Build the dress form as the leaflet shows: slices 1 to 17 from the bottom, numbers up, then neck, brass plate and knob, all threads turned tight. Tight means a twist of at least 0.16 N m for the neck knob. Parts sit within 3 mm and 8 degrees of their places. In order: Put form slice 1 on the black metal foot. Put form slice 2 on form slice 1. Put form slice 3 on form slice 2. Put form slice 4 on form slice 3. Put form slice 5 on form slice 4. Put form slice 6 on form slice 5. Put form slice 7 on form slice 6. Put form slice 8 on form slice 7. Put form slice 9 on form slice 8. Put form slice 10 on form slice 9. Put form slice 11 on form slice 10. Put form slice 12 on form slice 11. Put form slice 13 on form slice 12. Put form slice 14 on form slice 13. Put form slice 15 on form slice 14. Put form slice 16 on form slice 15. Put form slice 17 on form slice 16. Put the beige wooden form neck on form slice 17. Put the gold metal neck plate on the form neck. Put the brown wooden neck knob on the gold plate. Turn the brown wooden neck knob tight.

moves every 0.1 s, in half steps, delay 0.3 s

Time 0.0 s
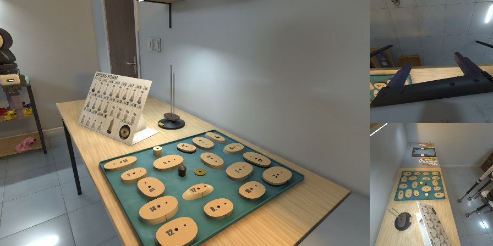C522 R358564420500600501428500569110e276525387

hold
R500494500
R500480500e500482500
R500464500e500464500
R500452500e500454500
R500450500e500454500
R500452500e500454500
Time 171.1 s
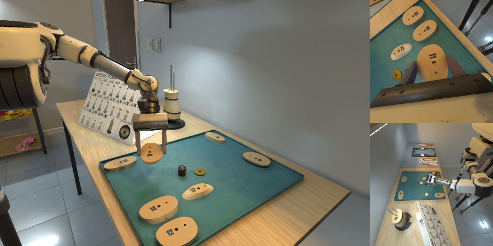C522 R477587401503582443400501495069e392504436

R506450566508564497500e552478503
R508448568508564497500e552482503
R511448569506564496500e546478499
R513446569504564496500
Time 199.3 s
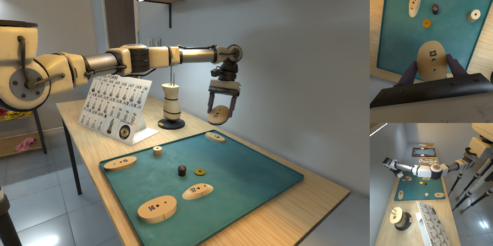C522 R532568444481594472418500557072e457517432

R438442528504564496500e448434507
R438442534502564498500e448450505
R440442538500564500500e452462503
R441442546498564502500e458466501
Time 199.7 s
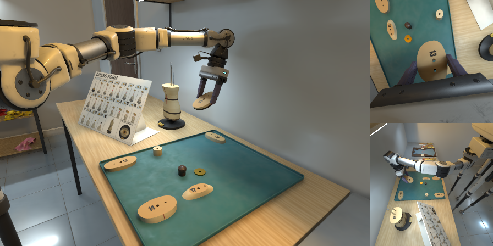C522 R518556451475596487453499588072e446503434

R441442554498562506500e466468498
R444444568501562512500e478468495
R447446582503562516500e487470493
R452450597507560522500e501474490
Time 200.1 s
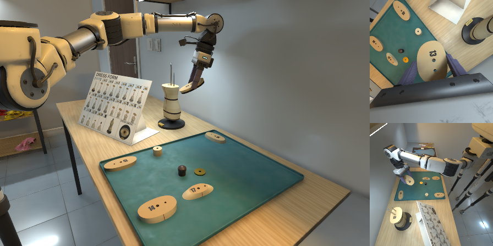C522 R505543460470595500499500600072e436495434

R457452611510556525500e511478487
R462456623516552529500e521484489
R466462628520550531500e522496495
R470470624520544529500
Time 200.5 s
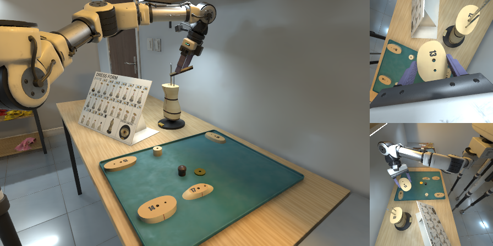C522 R494532481460590519542499591072e436489432

R471478612520536523500
R472488594517528515500
R473498576513520511500
R479508551508512505500
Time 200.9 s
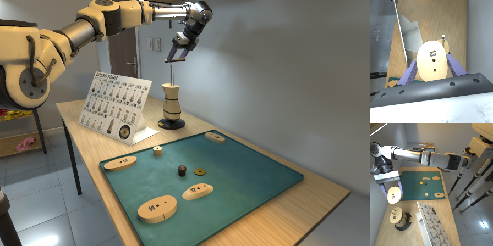C522 R487525507453576544568500573072e439490432

R486512531504506502500
R493508514
R496502504
hold
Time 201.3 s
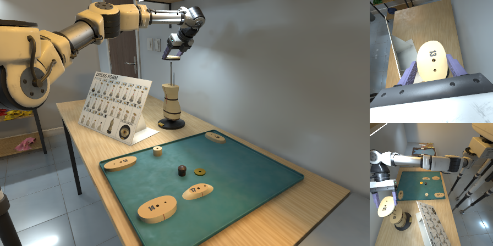C522 R482525518454570554575499566072e437492433

hold
R500506500
R500514500e500498500
R500520500
R502520498
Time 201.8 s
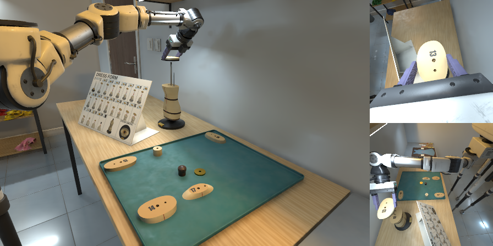C522 R482526519454570554575499566072e437492433

R500518498
R500516500
R500512500
R500510500
